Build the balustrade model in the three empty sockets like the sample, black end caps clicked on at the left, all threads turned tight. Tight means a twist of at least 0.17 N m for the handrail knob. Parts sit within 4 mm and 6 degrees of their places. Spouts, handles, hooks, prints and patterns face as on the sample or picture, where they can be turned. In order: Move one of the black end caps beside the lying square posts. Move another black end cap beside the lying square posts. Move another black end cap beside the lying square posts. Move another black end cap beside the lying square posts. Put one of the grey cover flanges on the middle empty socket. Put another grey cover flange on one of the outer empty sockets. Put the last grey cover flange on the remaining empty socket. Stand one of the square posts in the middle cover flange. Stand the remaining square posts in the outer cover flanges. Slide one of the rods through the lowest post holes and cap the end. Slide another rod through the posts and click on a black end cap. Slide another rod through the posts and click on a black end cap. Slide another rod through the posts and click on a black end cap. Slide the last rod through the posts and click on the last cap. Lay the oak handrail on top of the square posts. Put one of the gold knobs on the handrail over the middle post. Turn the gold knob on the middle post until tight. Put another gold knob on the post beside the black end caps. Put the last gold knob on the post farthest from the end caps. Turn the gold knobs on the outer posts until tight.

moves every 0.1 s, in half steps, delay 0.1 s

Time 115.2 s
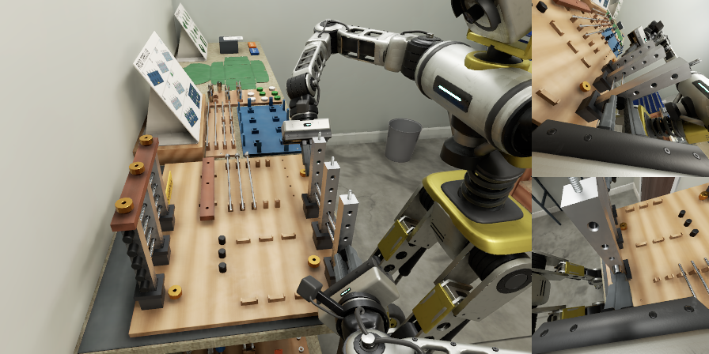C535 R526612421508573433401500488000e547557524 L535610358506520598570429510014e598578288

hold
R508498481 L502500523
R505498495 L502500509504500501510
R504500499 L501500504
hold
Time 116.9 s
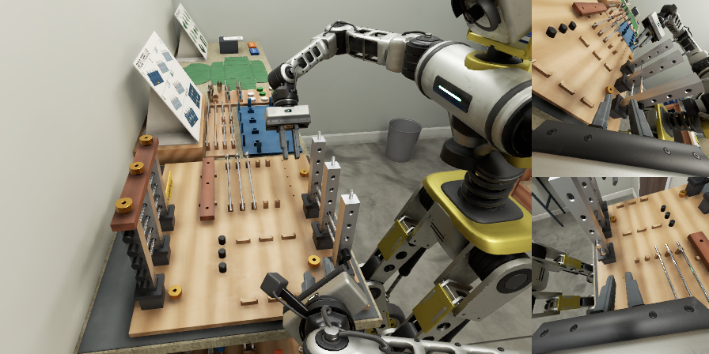C535 R515611440509570429401500487018e557560531 L521612351507542591577440521029e589579290

R434524577 L439516541467504514500
R437524575 L443518550465504514500
R435524575 L443516554465504514500
R435524575 L445516555467506514500
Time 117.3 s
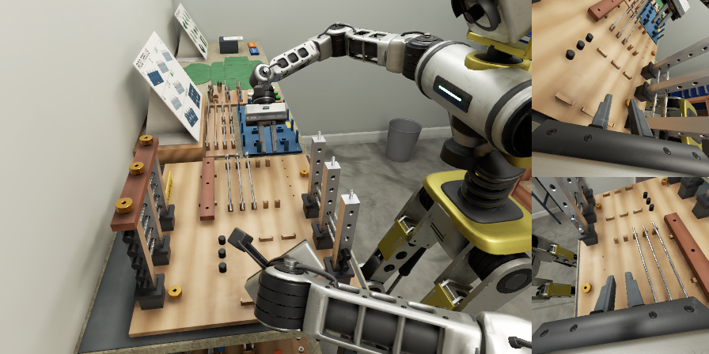C535 R501616456510570429401500487018e556561531 L508616360505564577583454532029e575579296

R439522572 L443516552467506514500
R445520565 L443516552467504514500
R458516549 L443516552467504514500
R471512533 L445516553467504514500
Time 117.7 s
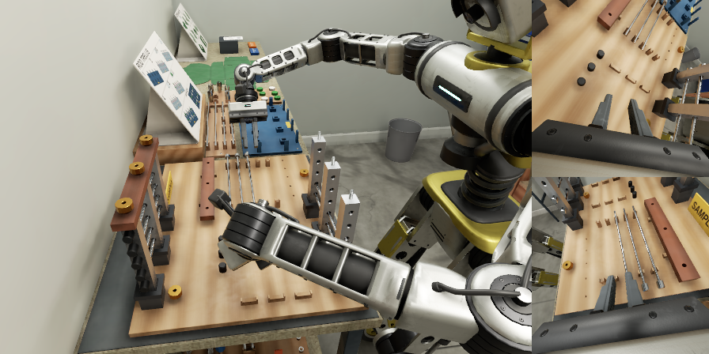C535 R488620470510570429401500487018e551564527 L495619371501581559588471538029e561576306

R484506517 L445514553467506514500
R495502505 L443514552467506514500
L446512549469504514500
L451510543471504513500
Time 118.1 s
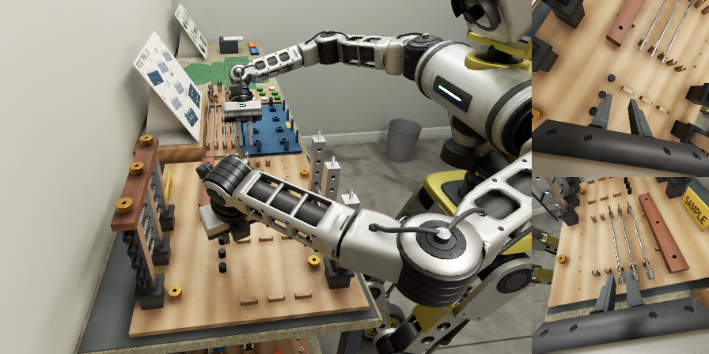C535 R485622473510570429401500487018e549565525 L483622382495593538591489539029e548572321

L463508532478502508500
L475506522485502505500
L488504510
hold
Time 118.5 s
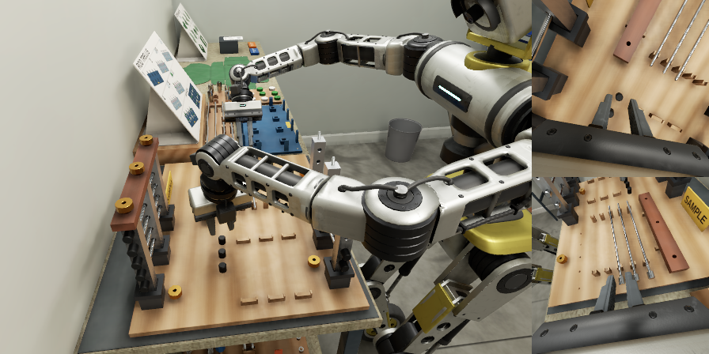C535 R485622473509570430401500487018e549565525 L476624389491597524593499538029e541569334

hold
hold
R502518500 L502518500500500502500
R502536500e497506495 L502534498
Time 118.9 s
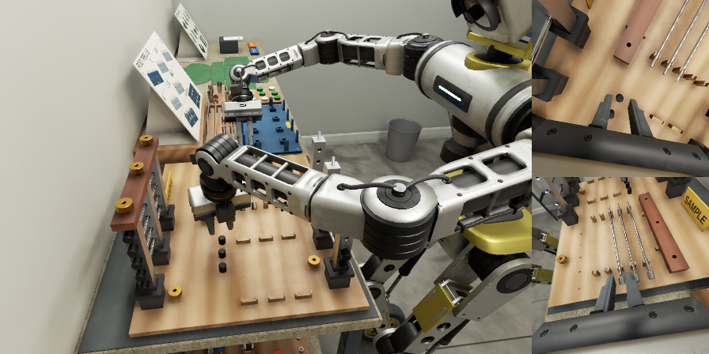C535 R485622473509570430401500487018e549565525 L476624389490597524593500538029e541569335

R502544500 L502544498
R500536500 L500538498
R500524498 L500524500
hold
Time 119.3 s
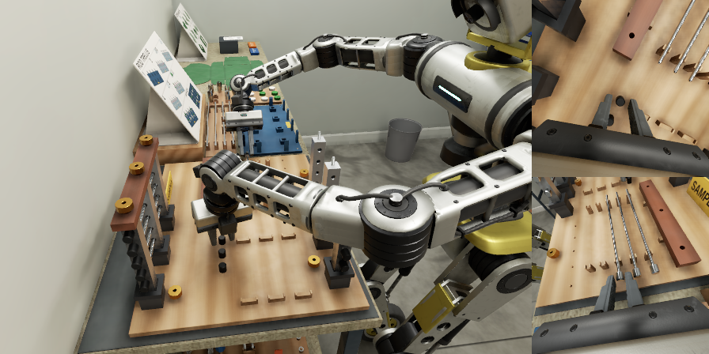C535 R486630473509570430401500487018e548567524 L476632388490597524593500538029e542572335

hold
R500500502500500500482 L500500500500500500471
hold
R500500500
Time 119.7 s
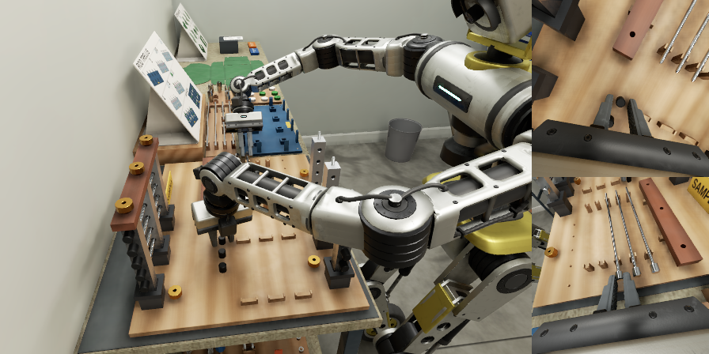C535 R486630473509570430401500487012e548568524 L476633388490597524593500538015e542573336

hold
R500498500 L502496500
R502484500 L502480500502500500500
R504466501 L503460496504500501500
R516448503 L515448487514502503500
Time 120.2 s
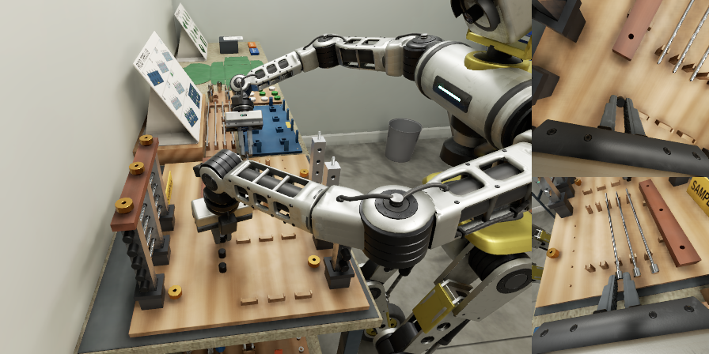C535 R486628473509571430401500487012e548567524 L476630388490596524593500538014e542572335

R529438506 L527448475523502507500
R555440513 L537460464531504508500
R576448517 L544474464537506509500e559516407
R588456519 L546482462539506508500
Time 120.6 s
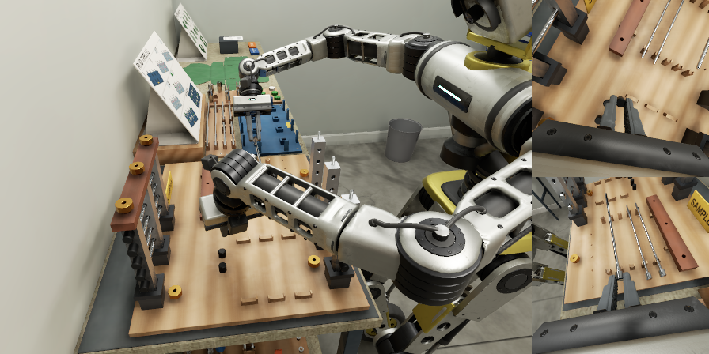C535 R494616475509571430401500487012e555562530 L482621383485590541593499536014e548571321

R588458519 L544482460537504507500
R582460518 L544482460537506509500
R574464516 L544482460539506510500
R559474513 L544482460539506510500
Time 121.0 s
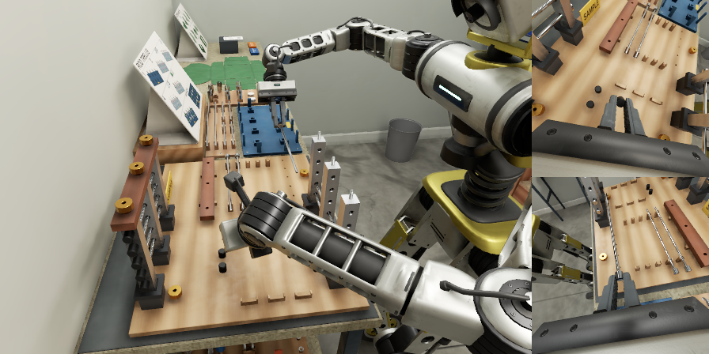C535 R512608479509571430401500487012e573559539 L492617375482574565595496531014e563576305

R539482510 L544482460537506509500
R517492505 L545480458537506509500
L545480458539504510500
R500500500 L547480458539506508500
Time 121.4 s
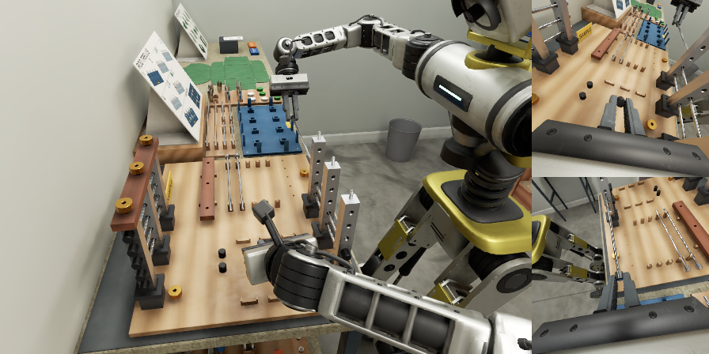C535 R519604481509570430401500487012e583558542 L502612366480552583596495527014e579581295

L547480458537506507500
L547480458537506509500
L550480463539506510500
L553482469539506510500
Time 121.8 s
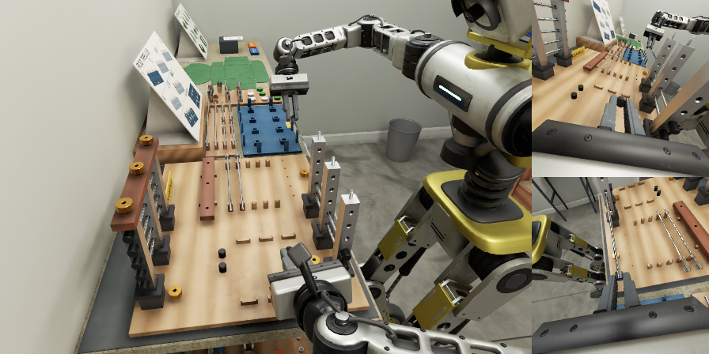C535 R519604481509570430401500487012e582558542 L512608357480526595598495522014e592584291

L554482476539506510500
L558484485537506509500
L561486491537506509500
L562488498537506509500
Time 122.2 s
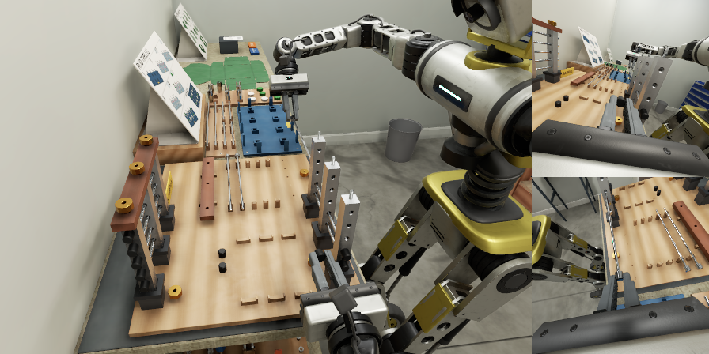C535 R519605481509570430401500487012e582558542 L524605352483498599599497517014e601586290

L557490501533504508500
L544494502525504507500e518502499
L528496501515502505500
L512498500508502502500
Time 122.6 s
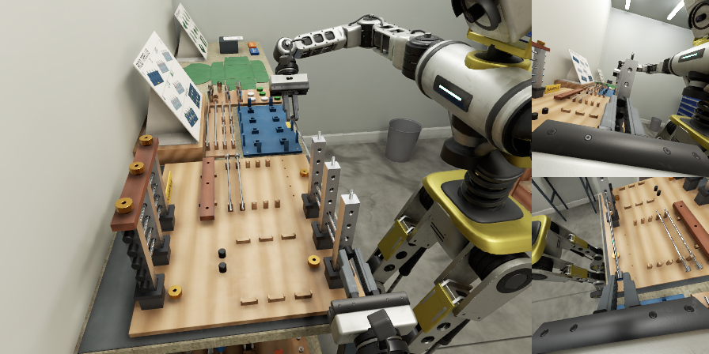C535 R519604481509570430401500487012e582558542 L535603353487476596599500514014e608587290

L506500501
hold
hold
R502500488
R502498478
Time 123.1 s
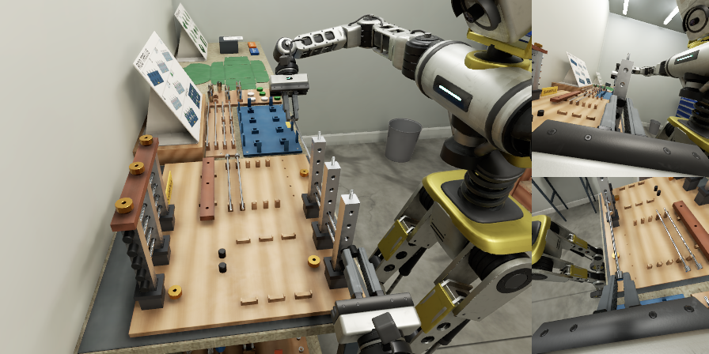C535 R519605481509570430401500487012e582558542 L536603353487474596599500513014e608587290

R503498474
R502500478
R503500486
hold
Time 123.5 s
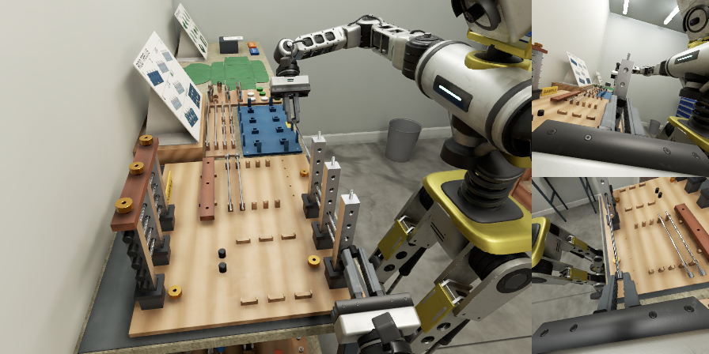C535 R520604477509571430401500487012e581558542 L536603353487474596599500513014e608587290

hold
hold
R501500482
R504500460
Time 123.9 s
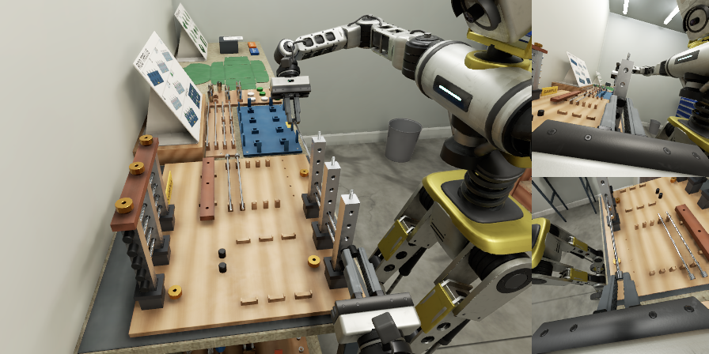C535 R520604476509570430401500487012e581558542 L536603353487474596599500513014e608587290

R507500440
R510500429
R509500422
R509498420
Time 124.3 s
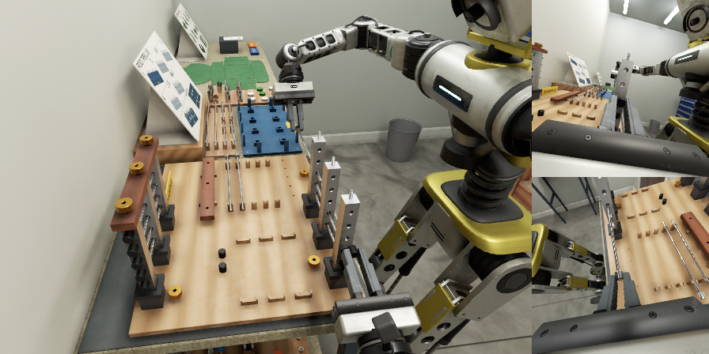C535 R522605462509571430401500487012e578558541 L536603353487474596599500513014e608587290

R509498420
R511500423e454496485
R509500422e450494482
R509498422e448498476
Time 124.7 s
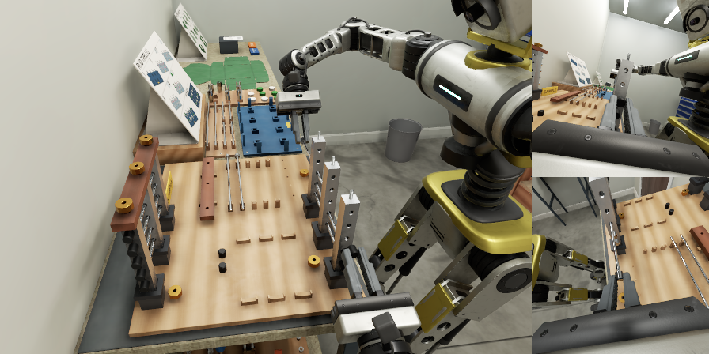C535 R524604446509571430401500487012e569559538 L536602353487474596599500513014e608587290

R509500422e444498473
R509498422
R510500429 L498502508
R508500438 L497504516
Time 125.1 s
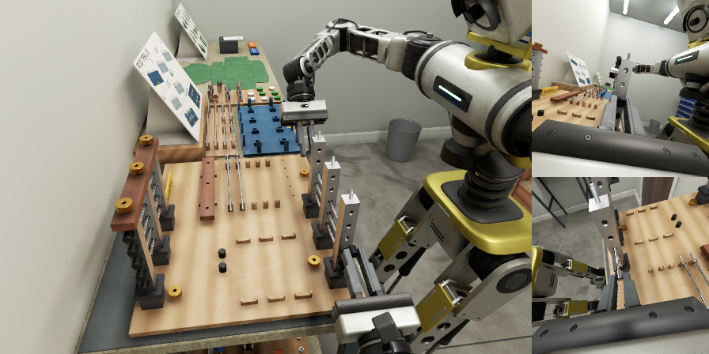C535 R526604429509571430401500487012e557558532 L536603353487474596599500513014e608587290

R504500456 L499502518
R503500472 L499500516
R504498480 L499500516
R503500484500500500510 L499500514
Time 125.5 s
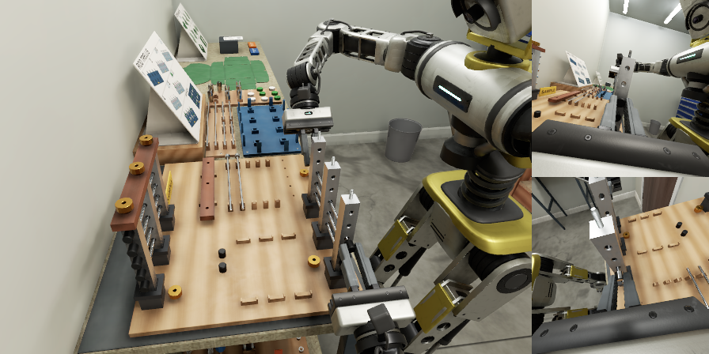C535 R527605420509570430401500487012e549558526 L535603356487474596599500513014e607589291

R500500490500500500509 L498500508
R498500498
R498500510
R499500518
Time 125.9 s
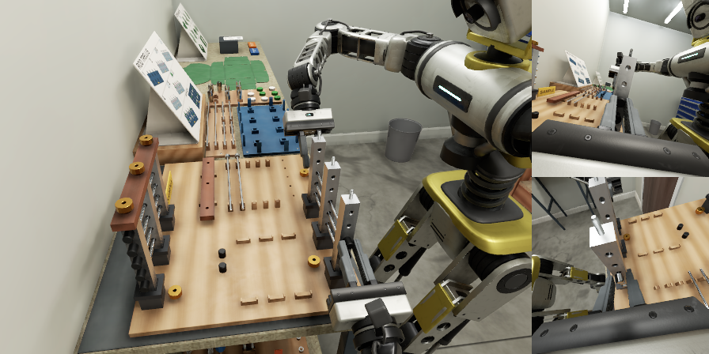C535 R527604419509570430401500487021e548558525 L535603358487474596599500513014e607589291

R498500520
R499500518
R498500512
hold
